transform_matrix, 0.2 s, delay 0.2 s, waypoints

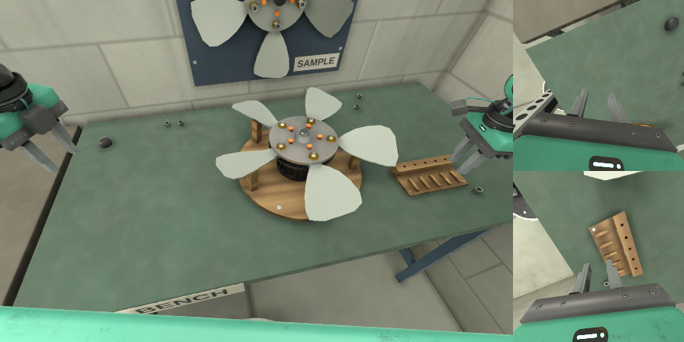R 530 -464 112, 0 1 -100, 100 2 0, 29. L 423 393 205, 0 0 -100, 97 -25 0, 40. Base. Head 3 50. Camera 131 3 533, 64 3 -77, 5 -100 0
right matrix: -0.016 1.000 -0.003 0.530 1.000 0.016 0.014 -0.464 0.014 -0.003 -1.000 0.112; gripper: 0.029
left matrix: 0.249 0.968 0.001 0.423 0.968 -0.249 -0.001 0.393 -0.001 0.001 -1.000 0.205; gripper: 0.040
base: 0.000 0.000 0.000
head: 0.048 0.871

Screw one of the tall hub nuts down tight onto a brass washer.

right matrix: 0.301 0.954 -0.001 0.529 0.954 -0.300 0.013 -0.555 0.012 -0.004 -1.000 0.070
left matrix: 0.249 0.968 0.000 0.423 0.968 -0.249 -0.004 0.394 -0.004 0.001 -1.000 0.205
base: 0.000 0.001 0.000
head: 0.045 0.872
